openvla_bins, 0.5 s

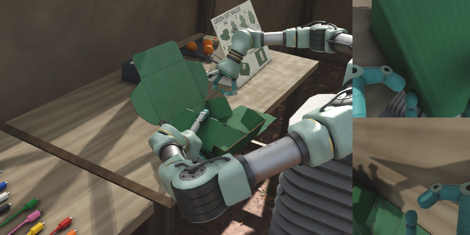R 142 -82 1683, -48 88 9, 65 28 71, 83, tips 0 -110 127, 17 10 108, -17 10 108. L 62 96 1327, 36 14 92, 28 -96 3, 84, tips 0 113 125, 16 -9 108, -16 -10 108. Base. Camera 1539, 5 -88 -48

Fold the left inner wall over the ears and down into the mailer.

130 120 82 107 80 116 152 128 127 128 128 128 128 128 128 128 128 128 128 128 128 128 144 128 125 130 128 128 128 128 128 128 128 128 128
